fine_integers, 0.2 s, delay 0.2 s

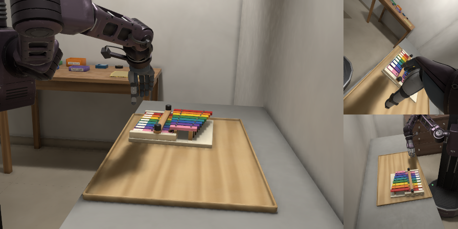R 234 -356 169, 0 0 -100, 85 52 0, 81, tips 13 -10 103, 18 89 104, 3 89 105, -10 90 102, -23 88 85. Base. Camera -532 -981 401, 80 53 -27, 56 -83 4
23410,-35609,16915,15346,27390,-42,8060,1294,-1022,10336,1796,8916,10420,348,8937,10529,-1049,9034,10210,-2323,8769,8534,0,0,0

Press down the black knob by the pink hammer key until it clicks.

done
